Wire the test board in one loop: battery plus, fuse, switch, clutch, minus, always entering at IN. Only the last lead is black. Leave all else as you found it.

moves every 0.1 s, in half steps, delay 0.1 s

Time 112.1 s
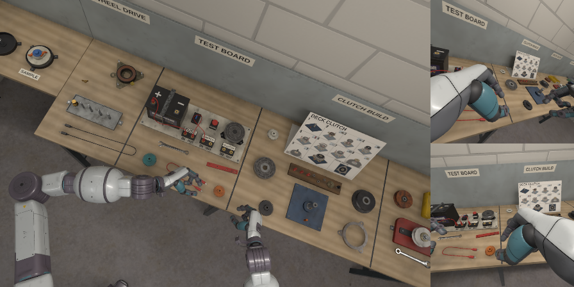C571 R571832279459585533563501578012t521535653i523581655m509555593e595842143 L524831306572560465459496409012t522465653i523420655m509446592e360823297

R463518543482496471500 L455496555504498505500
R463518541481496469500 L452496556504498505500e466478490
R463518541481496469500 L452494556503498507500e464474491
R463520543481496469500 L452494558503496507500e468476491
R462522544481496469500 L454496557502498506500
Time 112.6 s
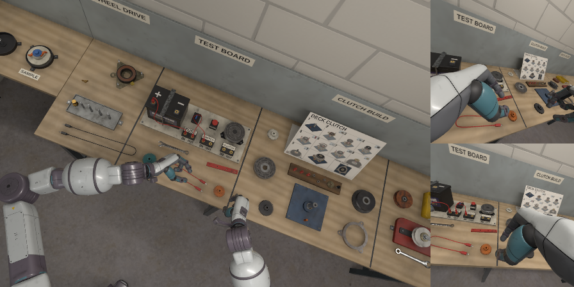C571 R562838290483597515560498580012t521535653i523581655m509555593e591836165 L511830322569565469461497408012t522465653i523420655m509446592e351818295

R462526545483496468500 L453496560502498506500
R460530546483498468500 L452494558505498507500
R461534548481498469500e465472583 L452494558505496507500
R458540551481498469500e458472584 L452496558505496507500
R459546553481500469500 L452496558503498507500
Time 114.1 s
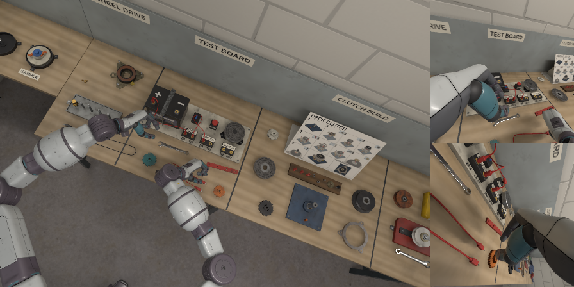C571 R537880326558574466556495583012t521535653i523581655m509555593e547830223 L474828368559578479467499406012t522465653i523420655m509446592e340810291

R499530498498498496500 L492498512
hold
R500500500500500500500
hold
hold
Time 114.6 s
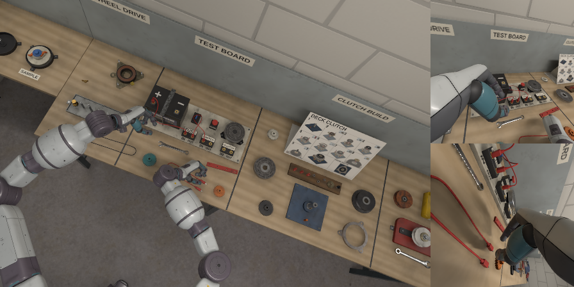C571 R537885326561571465555494583012t521535653i523581655m509555593e545831223 L473827370558579480468499405012t522465653i523420655m509446592e341810291

L500500500
R499504498
R497510499501498502500
R497512499
R497510499500496500500
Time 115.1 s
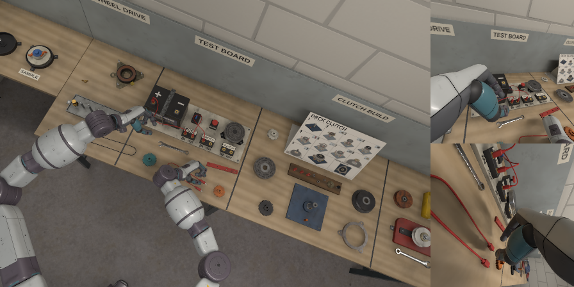C571 R537886326560572465555494584012t521535653i523581655m509555593e546832223 L473827370558579480468499405012t522465653i523420655m509446592e341810291

R497510499
R499512498
R499512498
R500512500
R500512500
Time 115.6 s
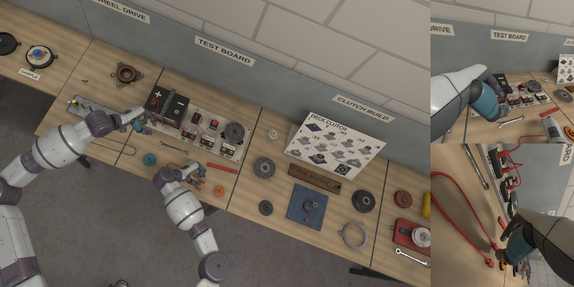C571 R536889326561572466553494585012t521535653i523581655m509555593e546834222 L473827370558579480468499405012t522465653i523420655m509446592e341810291

R500512500
R500512500
R500512500
R500512500
R500512500
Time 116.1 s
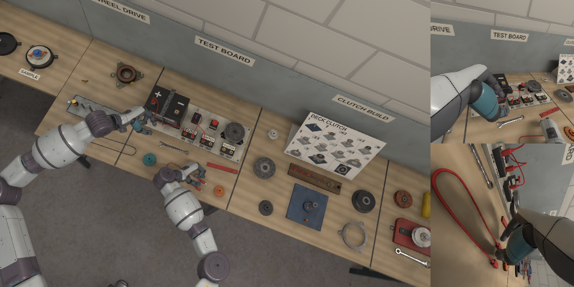C571 R536892325561572466553495585012t521535653i523581655m509555593e545836222 L473827370558579480468499405012t522465653i523420655m509446592e341810291

R500510500
R500498500
hold
hold
hold
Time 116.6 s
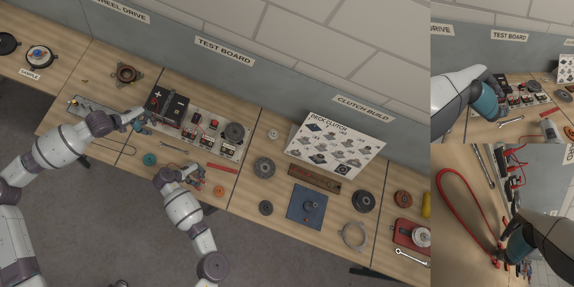C571 R536893326561572466553495585012t521536653i523581655m509555593e545836222 L473827370558579480468499405012t522465653i523420655m509446592e341810291

R500500500
hold
Rt500501500i500499500 Lt500502500i500498500
Rt500504500i500496500 Li500497500
Lt500502500
Rt500504500i500496500
Rt500504500i500496500
Rt500504500i500496500
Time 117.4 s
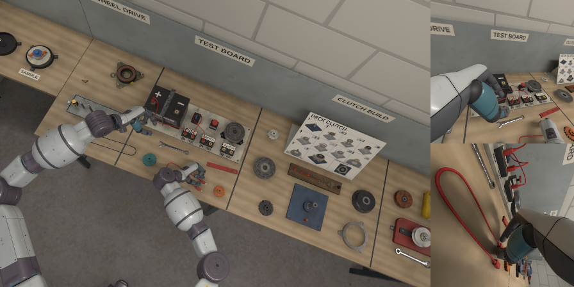C571 R536893326561572466553495585006t521540653i524577655m509555593e545836222 L473827370558579480468499405015t522467653i523417655m509446592e341810291

Rt500504500i500495500
Rt500504500i500495500
Rt500501500i500497500
Rt501505498i501494498m500500499
R500500500t501511496i502489495m500499496
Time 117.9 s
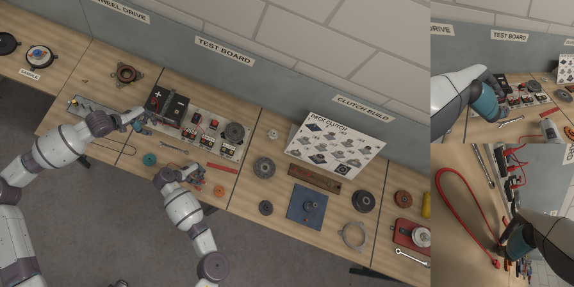C571 R536893326561572466553494585000t521543653i524572656m509555593e545836222 L473827370558579480468499405015t522467653i523417655m509446592e341810291

Rt502516495i503485494
R500498500m500500496 L502502499
R500494500m500500496 L507506495
R500490500m500500496 L513512490
R502482499501500502500m500500496 L521516487
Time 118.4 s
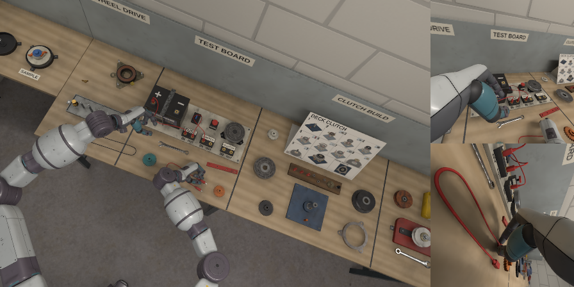C571 R536892326561572466553494585000t521545653i525571654m509554587e545836222 L474828370558579480468499405015t522467653i523417655m509446592e341810291

R502472499501498502500 L524520484
R503462497502498504500m500500496 L527524482501502502500
R505454496502498506500 L529526480
R509446494502498506500m500500496 L532528478
R510436492501498508500e532466489 L534530478
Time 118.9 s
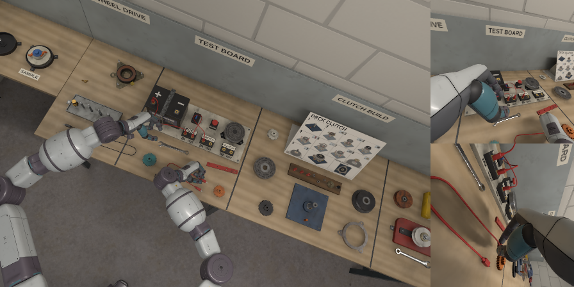C571 R537883325559574469552495585000t521545653i525571654m509554582e550831220 L481834365557579479467499406015t522467653i523417655m509446592e344813292

R510426492502496510500e536460488 L534530478
R511416491505494511500m500502498e538462482 L534528478
R513408490505494513500e539462480 L534528478501502502500
R517400489504494516500e539460478 L536528477
R518396486505494517500e540460475 L536530477
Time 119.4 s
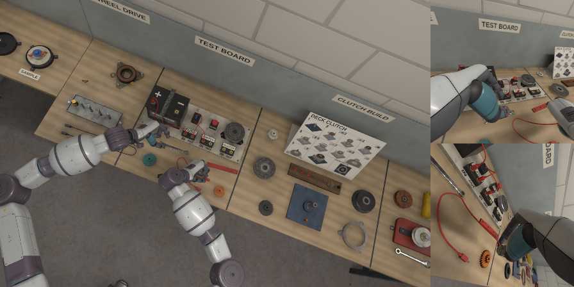C571 R540861323553581475548496588000t521545653i525571654m509556578e561821215 L490842359557580479466499406015t522467653i523417655m509446592e348816294

R518392486506492519500e540460475 L537526479
R521392487506492519500e537462474 L536528477
R523390488506492521500e533460476 L538526476
R522390491506492521500e528460478 L537524479501502502500
R523394493506490521500t503515495e523464482 L537528479501502502500
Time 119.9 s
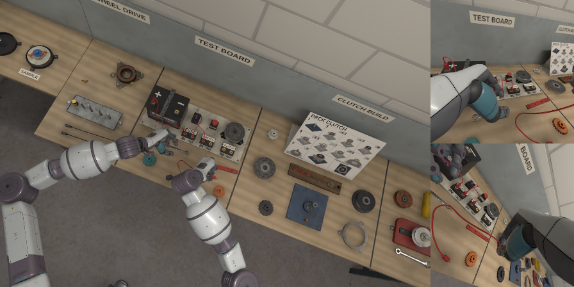C571 R544831320539591484541499591000t521545653i525571654m509556578e570810208 L500849352556580479466499406015t522467653i523417655m509446592e354820296

R523394499506490521500e519462484 L537526481
R523398504507492523500e511464491 L537526479
R521402509507492523500e508464493 L539524478
R522408511508490520500 L537526479
R520416513508490519500 L539526478500502500500
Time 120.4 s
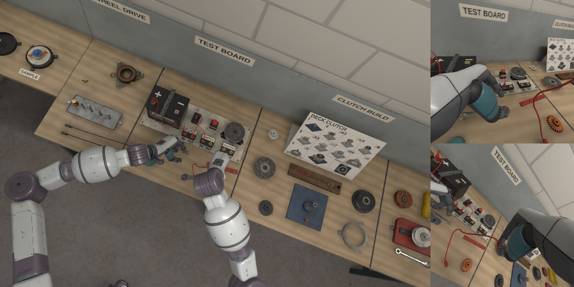C571 R549804321520598493533500594000t521545653i525571654m509556578e573800206 L510856347556580479465499406015t522467653i523417655m509446592e361824297

R517424515507492517500 L539526478e529510508
R516436517504494516500 L537526481
R514444518506494515500 L535522479501500502500
R513452516505494513500 L531520481
R512460514504496509500 L532520483
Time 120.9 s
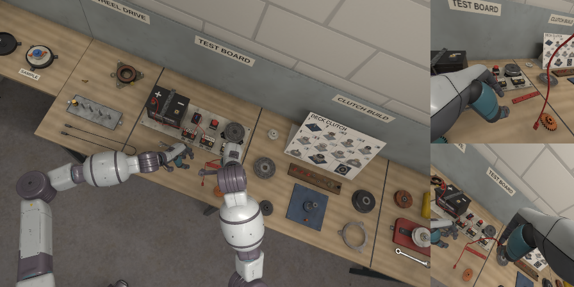C571 R553786325505600499526499597000t521545653i525571654m509556578e571793208 L520863341555581478464499407015t522467653i523417655m509446592e369828299

R508470514503496507500 L526518485502502499500
R503480514505498507500 L521514487
R504488509503498503500 L516510491500500500500
R504492505501498502500 L513508495
R501496502501500502500
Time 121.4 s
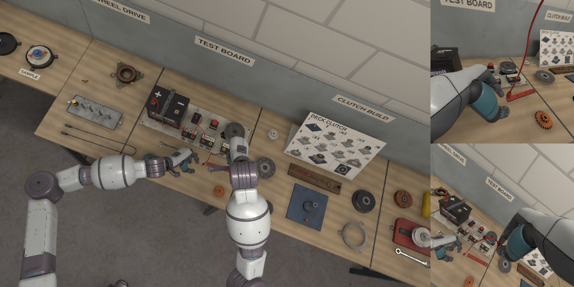C571 R555780328500600502523498597000t521545653i525571654m509556578e569790210 L526867337555581478464500407015t522467653i523417655m509446592e374831299

R500498500
hold
Rt504514495
hold
hold
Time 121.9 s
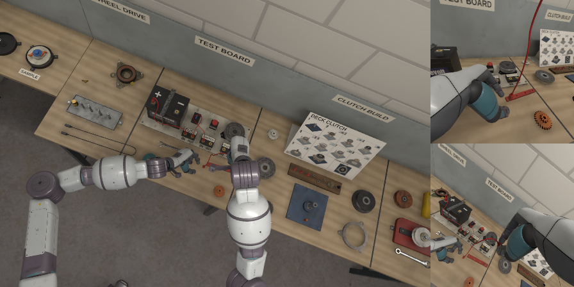C571 R555779328499600502523498597000t522545653i525571654m509556578e569790210 L526867337555581479464500407015t522467653i523417655m509446592e374831299

hold
hold
hold
hold
hold
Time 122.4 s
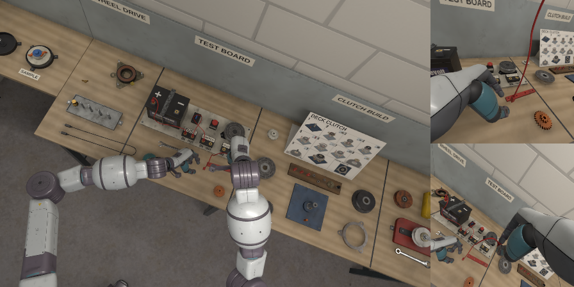C571 R555779328499600502523498597000t522545652i525571654m509556578e569790210 L526867337555581479464500407015t522467653i523417655m509446592e374831299

hold
hold
hold
hold
hold
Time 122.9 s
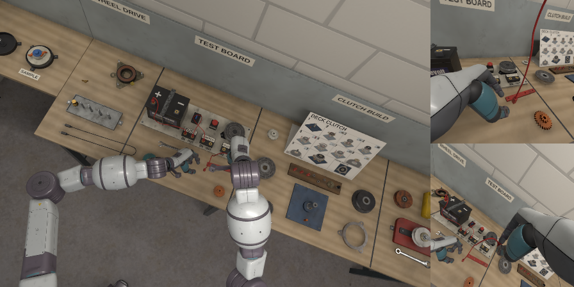C571 R555779328499600502523498597000t522545652i525571654m509556578e569790210 L526867337555581479464500407015t522467653i523417655m509446592e374831299

hold
hold
hold
hold
hold
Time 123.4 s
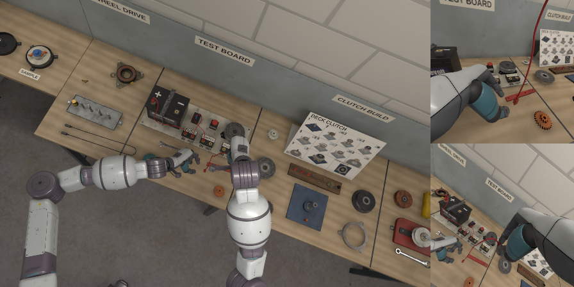C571 R555779328499600502523498597000t522545652i525571654m509556578e569790210 L526867337555581479464500407015t522467653i523417655m509446592e374831299

hold
hold
hold
hold
hold
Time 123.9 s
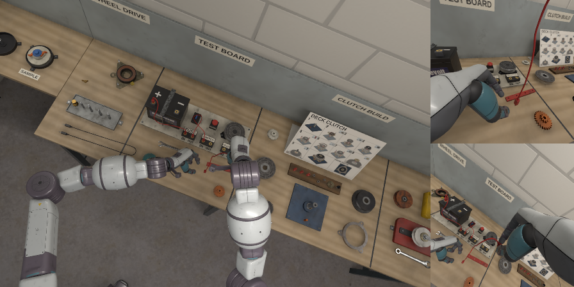C571 R555779328499600502523498597000t522545652i525571654m509556578e569790210 L526867337555581479464500407015t522467653i523417655m509446592e374831299

hold
hold
hold
hold
hold
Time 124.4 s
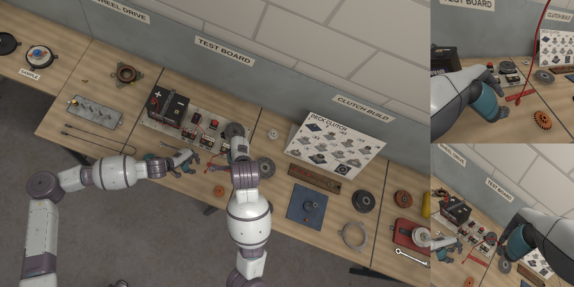C571 R555779328499600502523498597000t522545652i525571654m509556578e569790210 L526867337555581479464500407015t522467653i523417655m509446592e374831299

hold
hold
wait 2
L517510489500488500500
L532518478500476500500e535520501
L541520475500474500500
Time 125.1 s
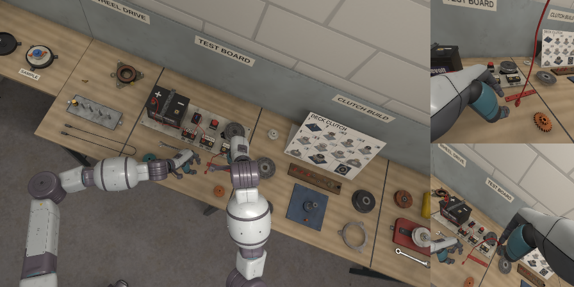C571 R555779329499600502523498597000t522545652i525571654m509556578e569790210 L530869335557581483472500404015t522467653i523417655m509446592e377833299

L544512480500480500500
L540508486500488500500
L533502491
L517500495
hold
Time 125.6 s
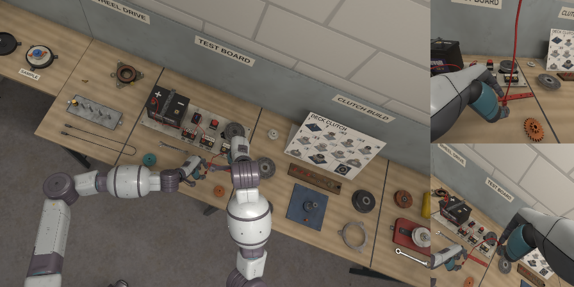C571 R555779329499600502523498597000t522545652i525571654m509556578e569790210 L539871332558581489481500402015t522467653i523417655m509446592e387837299

L500500500
hold
Lt500498500i500503500
Lt500495500i500506500
hold
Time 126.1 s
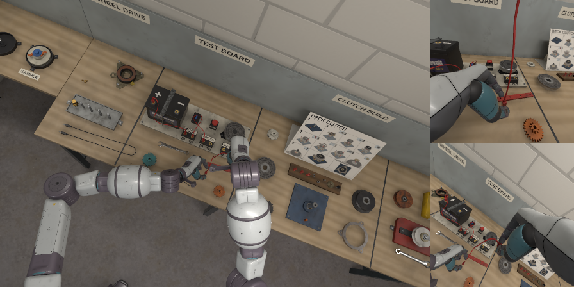C571 R555779328499600502523498597000t522545652i525571654m509556578e569790210 L539871332558581489481500402012t522465653i523419655m509446592e387837299

Lt500496500i501506500
Lt500497500i501506500
Lt500497500i501506500
Lt500497500i501506500
Lt499496500i500506500
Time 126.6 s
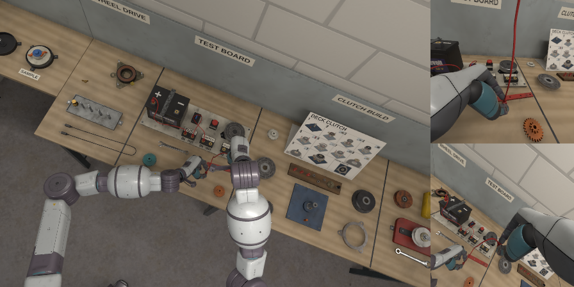C571 R555779328499600502523498597000t522545652i525571654m509556578e569790210 L539871332558581489481500402002t522460653i524428655m509446592e387837299

Lt499496500i500506500
Lt500498499i500504498
Lt502492497i502509496m500500498
Lt503486495i503514494m500501496
Lt502484495i502515494
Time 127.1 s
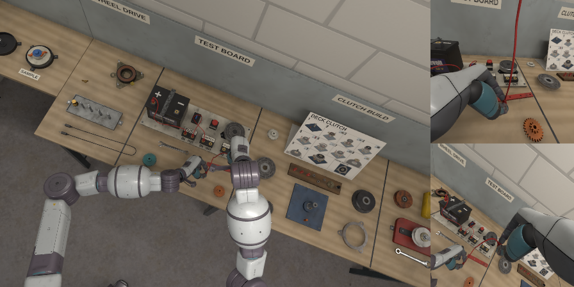C571 R555779328499600502523498597000t522545652i525571654m509556578e569790210 L539871332558581489481500402000t521458653i525431655m509446591e387837299

Lm500500496
Li502515495m500500496
Lm500500496
Lt503485496m500500496
R503504501 L501498502
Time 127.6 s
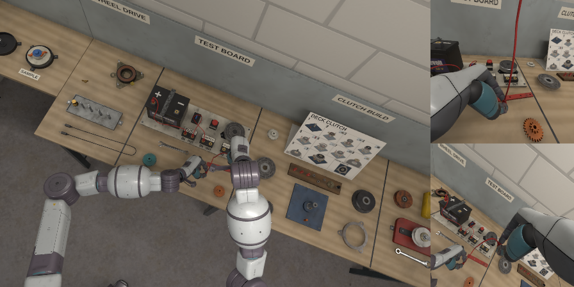C571 R555779328499600502523498597000t522545652i525571654m509556578e569790210 L539871332558581489481500402000t521458652i525432655m509446584e387837299

R517522504502504506500 L506486509m500500496
R533544508505508513500 L510472520500502500500
R549568510508510520500e525556477 L517462532e519472510
R561582512509512522500e527566472 L523456540500504500500m500499498e526466511
R565590512510514524500e525574471 L527450545500504500500e531466511
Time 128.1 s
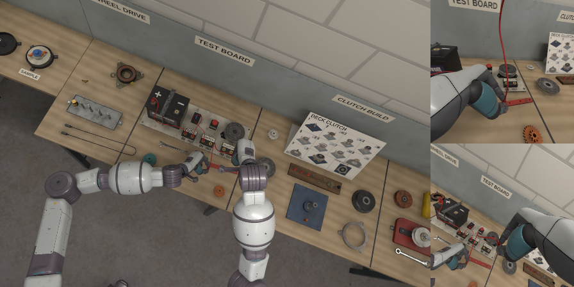C571 R564792331487599508531497595000t522545652i525571654m509556578e573801205 L542863338558580488479500402000t521458653i524431655m509446580e391832301

R564592513511516526500e521576472 L524448549500504500500
R562590514511516528500e517574472 L525446552500504500500m500499499
R564588513511516528500 L527452556501504502500
R564586513512516525500 L530470559
R564584513512516525500 L531494561502502499500
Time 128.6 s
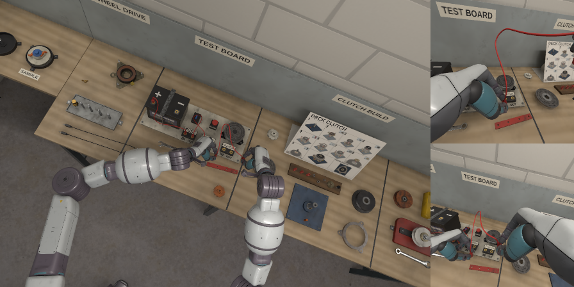C571 R580816335465591521545497589000t522545652i525571654m509556578e577821198 L550851352556581485476499403000t521458653i524431655m509445579e402824303

R564582515511516526500 L524522559
R567582516510516524500 L513542558
R565586517509518522500 L511558549e530516494
R561588518511518521500 L516564539e532518494
R553588519510516520500 L521562526e533520491
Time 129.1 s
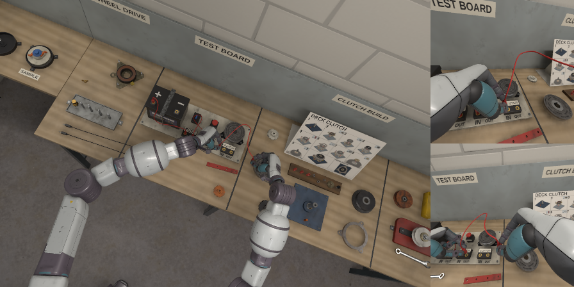C571 R597839339450579535558501581000t522545652i525571654m509556578e575834196 L555862366556581485475499403000t521458653i524431655m509445579e412827301

R548584517508514519500 L519556520
R536564515505510513500 L517540515
R524548512506508509500 L511528511
R511522506 L505514507
hold
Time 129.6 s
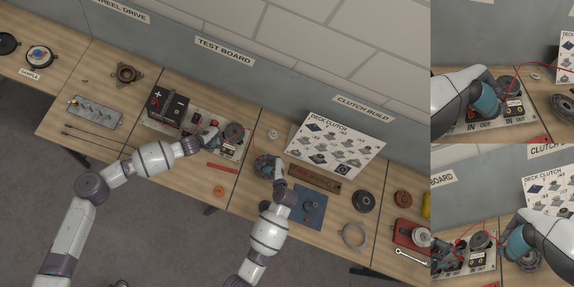C571 R606854343444570544565504576000t522545652i525571654m509556578e571839197 L559872370557581485475500403000t521458653i524431655m509445579e418831299

hold
L499500498
hold
hold
hold
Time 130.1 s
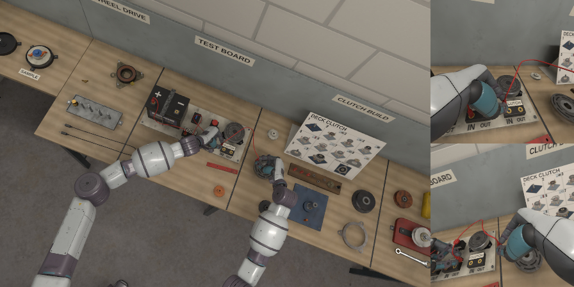C571 R606854343445571544565504576000t522545652i525571654m509556578e571839197 L559872370557581486475500403000t521458653i524431655m509445579e418831299

hold
hold
Lt504485495
L502500499
L512508497
L523516493
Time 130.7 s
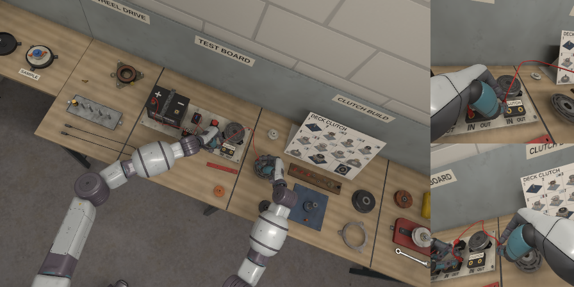C571 R606854343445571544565504576000t522545652i525571654m509556578e571839197 L559872370557581486475500403000t522458653i524431655m509445579e419831299

L526520489
L522518491
L512510497
hold
L500498500
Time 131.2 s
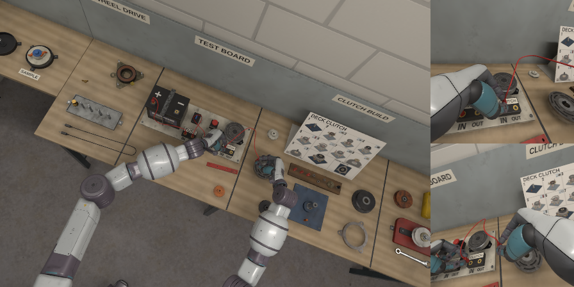C571 R606854343445571544565504576000t522545652i525571654m509556578e571839197 L564876368557581485475500403000t522458653i524431655m509445579e423833298

hold
hold
hold
hold
L500502500
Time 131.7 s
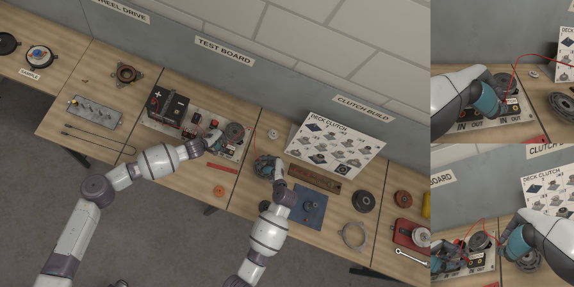C571 R606854343445571544565504576000t522545652i525571654m509556578e571839197 L564876368557581486475500403000t522458653i524431655m509445579e423833298

L501504502
L501508502
L501510502
L500512500
L500512500
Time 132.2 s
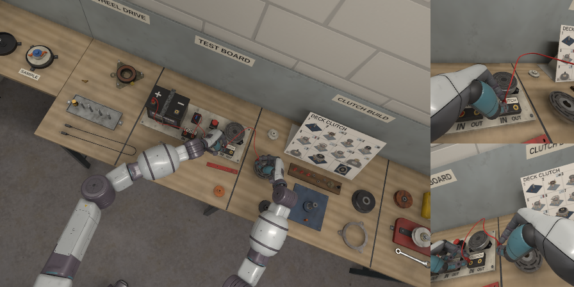C571 R606854343445571544565504576000t522545652i525571654m509556578e571839197 L565878368557581485475500403000t522458653i524431655m509445579e424834297

L500512500
L500514500
L500514500
L500498500
hold
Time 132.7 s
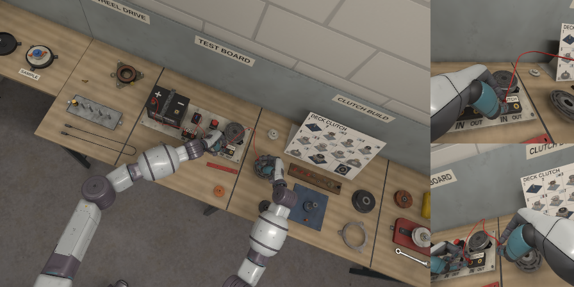C571 R606854343445571544565504576000t522545652i525571654m509556578e571839197 L564879368557581486475500403000t522458652i524431655m509445579e424835297

hold
hold
hold
hold
Lt504479493i504521491
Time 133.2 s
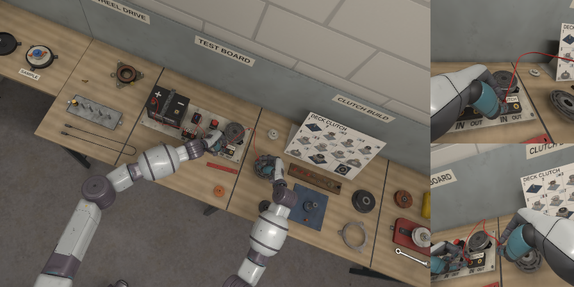C571 R606854343445571544565504576000t522545652i525571654m509556578e571839197 L565879368557581486475500403000t522457652i524431655m509445579e424835297

Lt505471489i506529486
Lt505471488i506530485
Lt505469487i506531485
Lt506469488
L498500501
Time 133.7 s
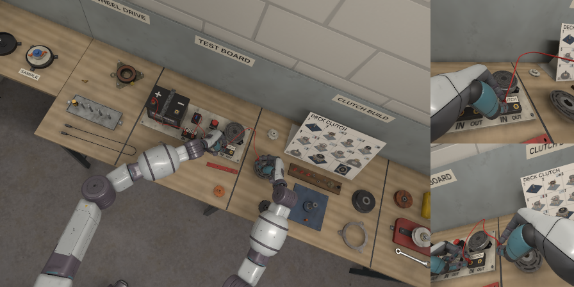C571 R606854343445571544565504576000t522545652i525571654m509556578e571839197 L565879368557581486475500403000t521457652i525432655m509445579e424835297

L498502501
L500508500
L500512500
L500516500
L500518500
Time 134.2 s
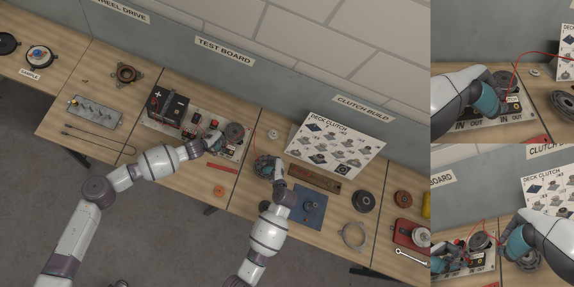C571 R606854343445571544565504576000t522545652i525571654m509556578e571839197 L564880369557581486475500403000t522457653i525432655m509445579e424835297

L500522500
L500526500
L502528499
L502524499
hold
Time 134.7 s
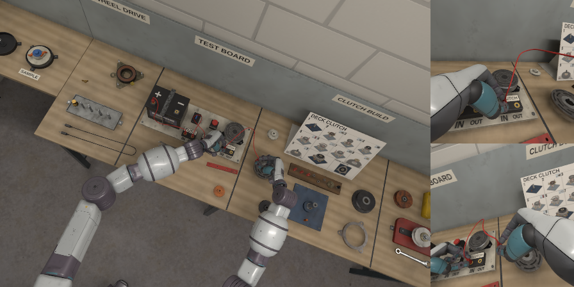C571 R606854343445571544565503576000t522545652i525571654m509556578e571839197 L564881368557581486475501403000t523457653i525432655m509445579e424836296

hold
L500510500t502481494i503519493
L500498500t500497499i500503499
L501494502500500500500t500501500i500500499
R496498500 L498492501i500499500
